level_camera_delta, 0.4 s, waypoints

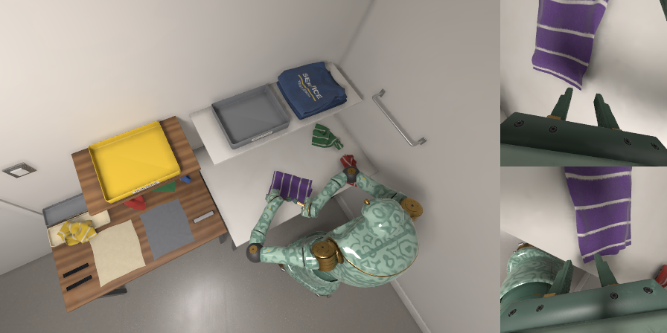R 446 1524 413, 9 92 38, 20 -39 90, 40. L 251 1524 458, 9 92 39, -20 40 -90, 40. Base. Camera 2344, 7 92 39, 100 -7 0

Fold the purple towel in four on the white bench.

R499493499497500500500 L499492496497500501500
